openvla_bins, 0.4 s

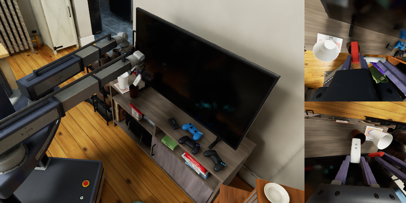R -88 -183 1483, -2 36 93, -66 -71 26, 33. L -157 -243 1554, 20 84 50, 83 12 -54, 25. Camera 1710, 6 -72 -69

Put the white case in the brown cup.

109 110 141 132 124 72 0 97 115 144 115 76 136 0
